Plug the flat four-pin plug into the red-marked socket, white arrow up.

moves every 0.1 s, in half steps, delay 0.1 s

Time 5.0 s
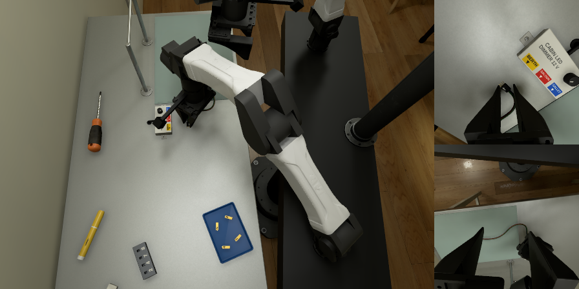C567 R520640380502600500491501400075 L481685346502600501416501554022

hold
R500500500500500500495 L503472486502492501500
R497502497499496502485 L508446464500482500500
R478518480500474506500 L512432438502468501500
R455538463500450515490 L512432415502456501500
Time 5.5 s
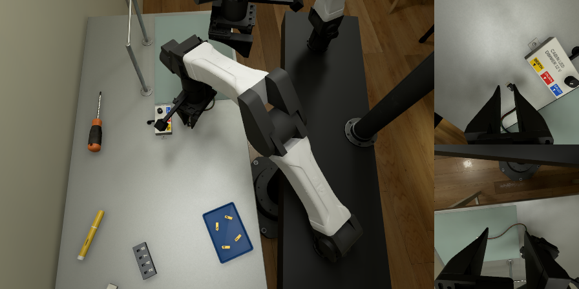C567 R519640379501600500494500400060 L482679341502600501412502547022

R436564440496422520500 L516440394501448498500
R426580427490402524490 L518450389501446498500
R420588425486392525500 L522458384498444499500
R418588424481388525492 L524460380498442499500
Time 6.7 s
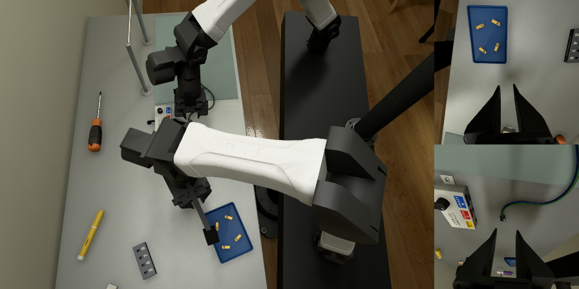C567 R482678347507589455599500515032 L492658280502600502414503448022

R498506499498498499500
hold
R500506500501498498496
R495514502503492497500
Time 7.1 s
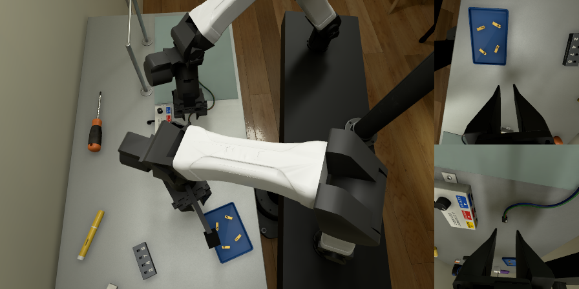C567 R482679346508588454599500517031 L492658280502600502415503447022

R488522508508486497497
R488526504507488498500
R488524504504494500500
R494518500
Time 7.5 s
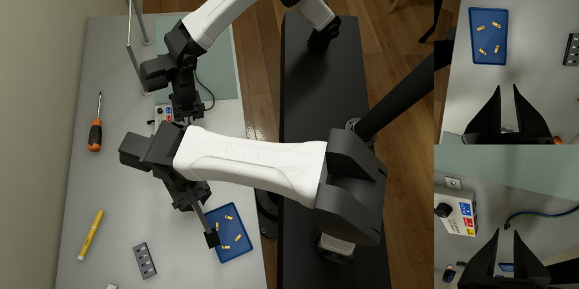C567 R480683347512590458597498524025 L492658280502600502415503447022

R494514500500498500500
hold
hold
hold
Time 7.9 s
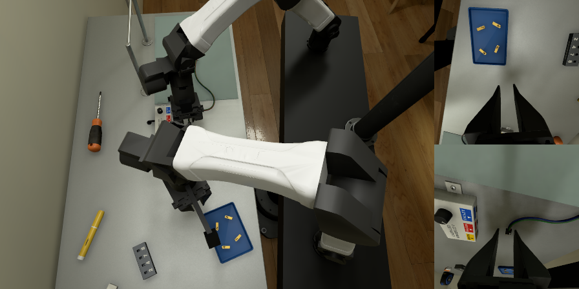C567 R479684347513590458597498525025 L492658280502600502415503447022

R503506499499502497496
R505510498498502495493
R505512498498502495500
R504510500500502496500
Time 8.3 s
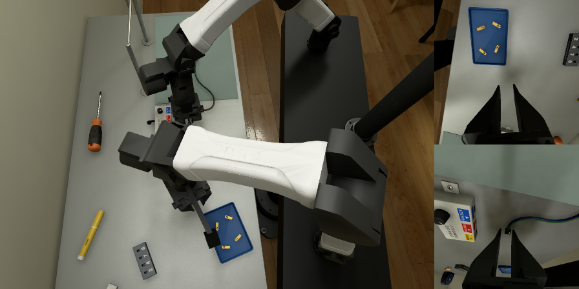C567 R480685347514589457597496524018 L492658280502600502415503447022

hold
R502506501501502498482
hold
hold
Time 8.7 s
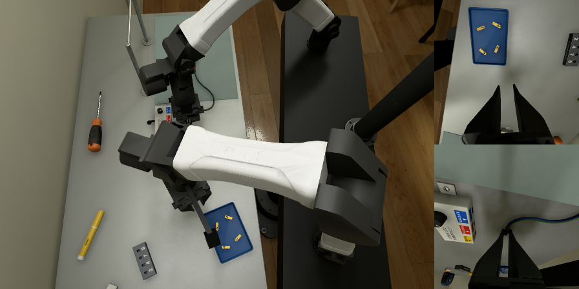C567 R480685346514589457597496524009 L492658280502600502415503447022

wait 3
R498498506502524501500
R494490509501548503500
R493488506503572503500
R491488501504590506500
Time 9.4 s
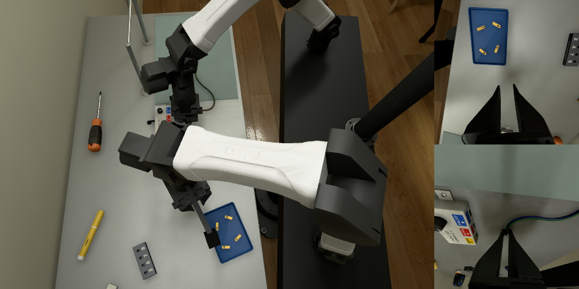C567 R480685347507590456600496508009 L492658280502600502415503447022

R485490505504602506500
R487490506502602507500
R488492504502602507500
R490494504502602505500
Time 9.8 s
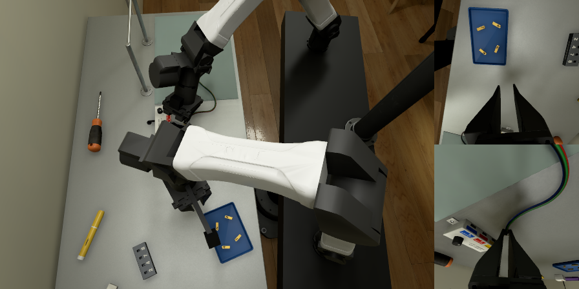C567 R478684348477591464584499446009 L492658280502600502415503447022

R490500503503596503500
R492504503503590503500
R489506500503568503500
R489506500503548503500
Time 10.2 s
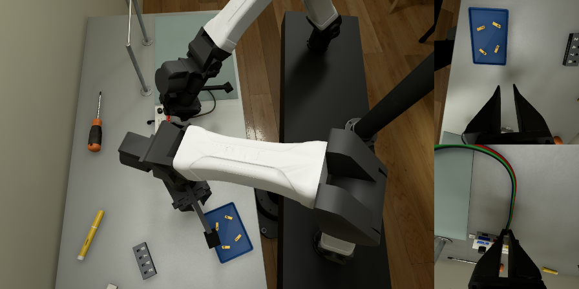C567 R476684349458590488532503405009 L492658280502600502415503447022

R490506503502524501500
R491506505
R493506502
R496504500501500498500
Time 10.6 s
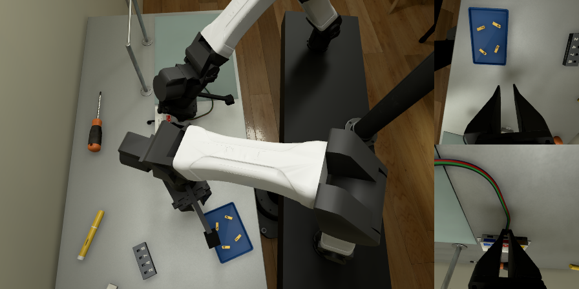C567 R474684350456590499511504401009 L492658280502600502415503447022

hold
hold
hold
R494504504501502498500
R490504504499504497500
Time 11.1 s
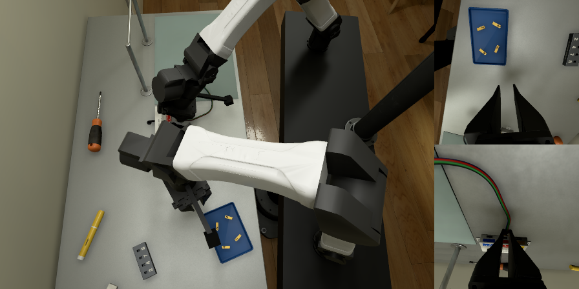C567 R473685350456590499511504401009 L492658280502600502415503447022

R490504504499506497500
R492504503
hold
hold
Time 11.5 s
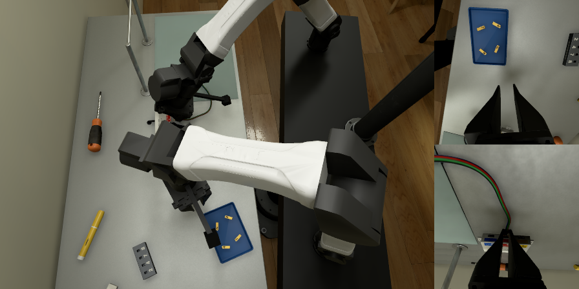C567 R472685350457590500508504400009 L492658280502600502415503447022

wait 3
R487500501499502504500
R473494498497504507500
R457486494494504515500
R444478490492504520500
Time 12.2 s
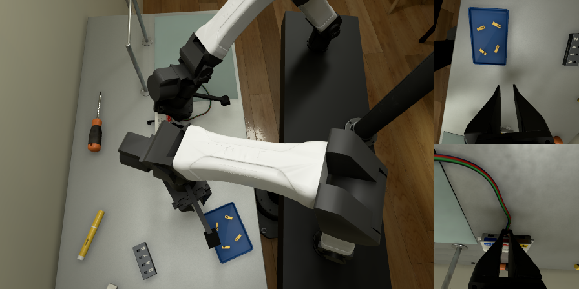C567 R471685350456590499508503400009 L492658280502600502415503447022

R444476490
R445476491492506520500
hold
hold
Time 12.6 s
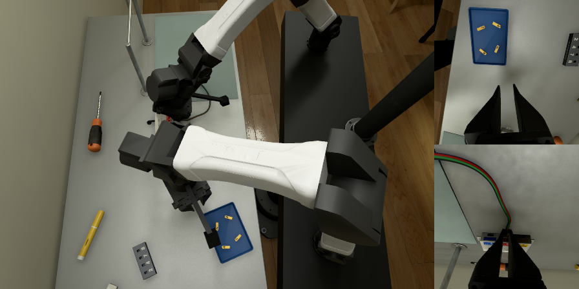C567 R470685350456590499508503400009 L492658280502600502415503447022

R419458481487506533500
R396440474482508545500
R376426470479510552500
R357412469476512559500
R344402475478514567500
R336394480478516571500
R335394482
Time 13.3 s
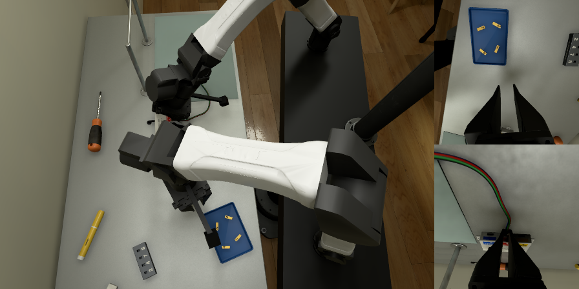C567 R469685350455590499508503400009 L492658280502600502415503447022

R338394481
R340392481
hold
hold
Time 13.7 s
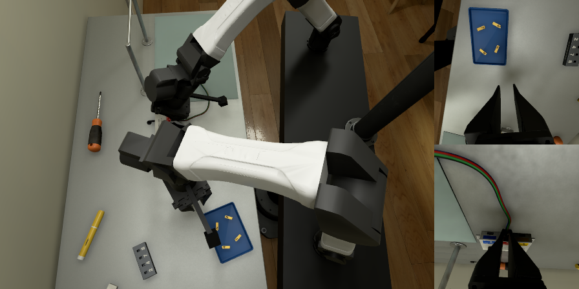C567 R468685350455589499508503400009 L492658280502600502415503447022

R373420484482514555500
R407446489487510538500
R442468494493506523500
R475488499497502507500
R500500504501502496500
R520510508503500488500
R523512511503500486500
hold
R524512510
hold
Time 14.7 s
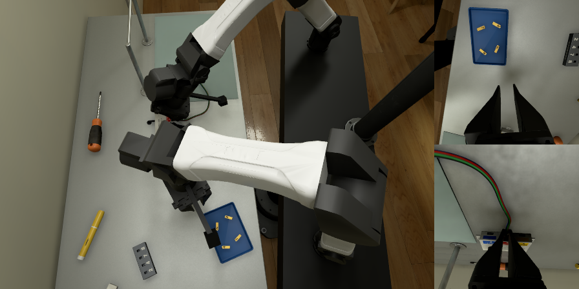C567 R470685349457590499509503400009 L492658280502600502415503447022

R521512513504500489500
R509508510503502493500
R499504508501502496513
R499502504501500498500
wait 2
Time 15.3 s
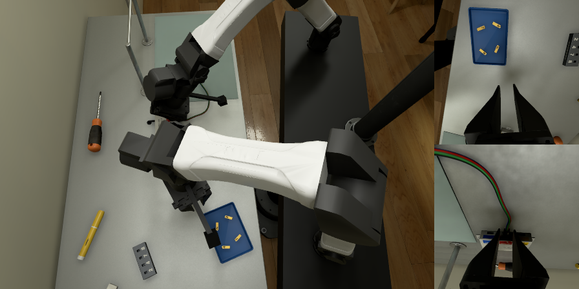C567 R469685350457590499509503400022 L492658280502600502415503447022

R501502503501502498506
R507492505
R512480509501502498516
R520458508
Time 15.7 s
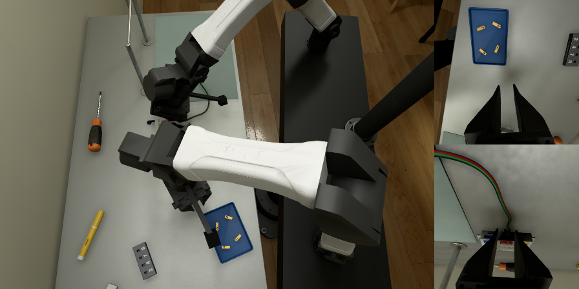C567 R470684350457590499508503400039 L492658280502600502415503447022

R527436507500500500521
R535418505
R540414503499500502511
R538428502
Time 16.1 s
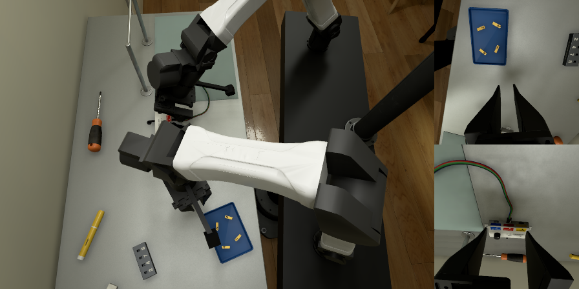C567 R475672351457591499508503400074 L492658280502600502415503447022

R533450503
R522474504
hold
hold
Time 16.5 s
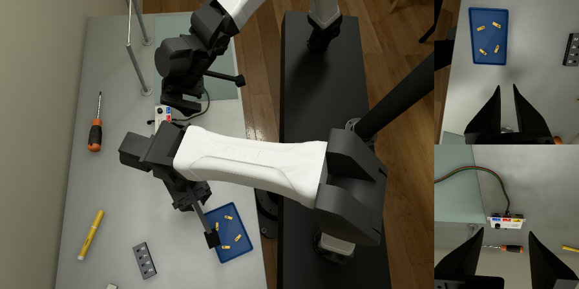C567 R480664351457590499508503400075 L492658280502600502415503447022

hold
hold
hold
hold
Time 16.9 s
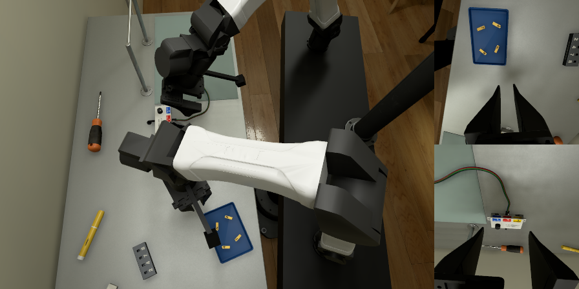C567 R480664351458591499508503400075 L492658280502600502415503447022

hold
hold
hold
hold
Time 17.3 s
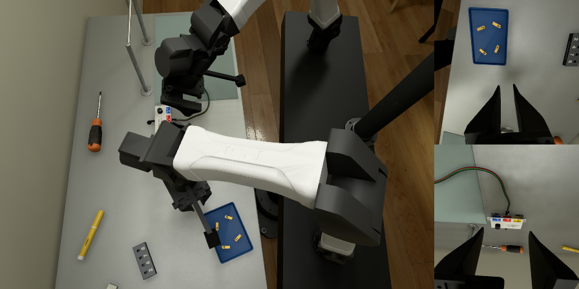C567 R480664351458591499508503400075 L492658280502600502415503447022

done
